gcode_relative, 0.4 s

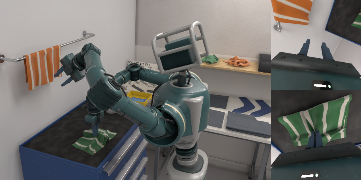R 465 15 203, 0 0 -100, -9 -100 0, 3. L 516 204 565, 76 -1 -65, -65 1 -76, 40. Base. Camera -194 1126 973, 34 -86 -37, -93 -37 2

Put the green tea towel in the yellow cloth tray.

T1 G91 G1 X0.1 Y0.0 Z20.3 A0.0 B0.0 C0.0 S0.0
